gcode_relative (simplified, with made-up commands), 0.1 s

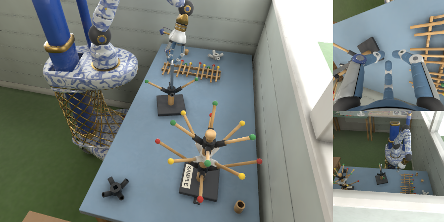R 430 -32 157, -23 -32 -92, 72 58 -38, 21, tips 0 -18 146, 16 9 146, -16 9 146. Base. Camera 469 -1070 819, -4 70 -71, 100 7 1

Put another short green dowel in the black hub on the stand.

G91 G1 X12.0 Y18.2 Z-5.9 A1.4 B-2.2 C-7.2 S20.8
